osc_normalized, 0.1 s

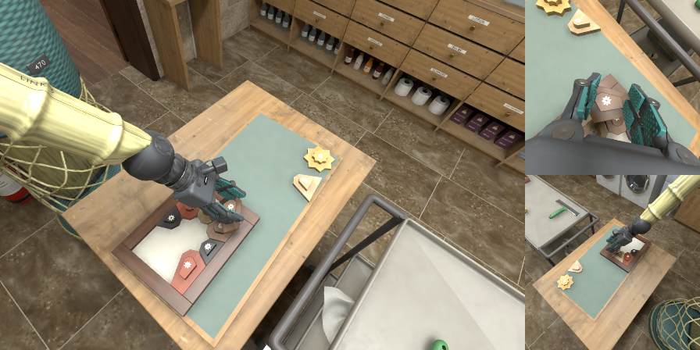R 824 -144 107, 58 19 -79, 31 -95 0, 49. Camera 944 -376 676, -13 51 -85, 93 36 7

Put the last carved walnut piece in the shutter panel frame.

[-0.060, -0.056, 0.002, 0.001, -0.005, -0.121, 0.31]
